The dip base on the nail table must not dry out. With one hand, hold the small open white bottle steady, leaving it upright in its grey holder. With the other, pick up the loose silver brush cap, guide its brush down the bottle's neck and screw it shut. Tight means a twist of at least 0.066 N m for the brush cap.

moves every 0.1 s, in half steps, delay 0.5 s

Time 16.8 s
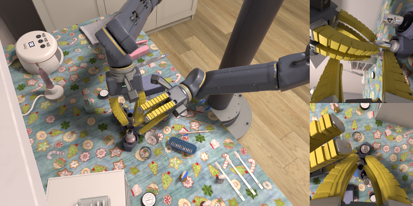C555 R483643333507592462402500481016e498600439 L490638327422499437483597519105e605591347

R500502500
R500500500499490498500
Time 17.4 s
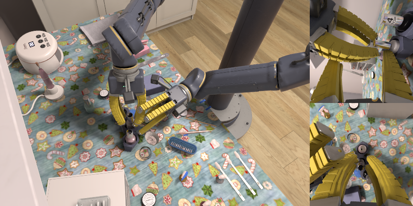C555 R483643333502592461400500494025e499601439 L490638327422499437483597519105e605591347

R508498507502406499500
R509500508502406499500
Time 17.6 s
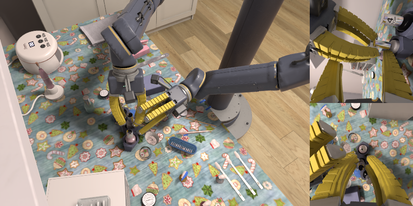C555 R483643333505592461401500489025e499601439 L490638327422499437483597519105e605591347

R507502510500408500500
R504506509500418500500
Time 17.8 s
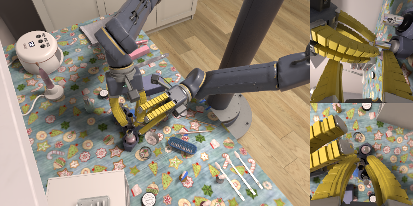C555 R484642333513592463406500466025e497599438 L490638327422499437483597519105e605591347

R502508506500436500500
R501506504500460500486
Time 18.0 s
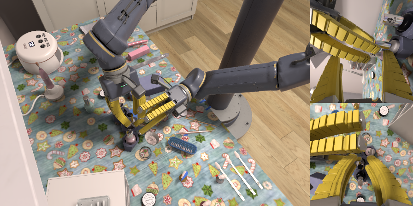C555 R485642334525592470423500437025e496595435 L490638327422499437483597519105e605591347

R498504504501482502500
hold
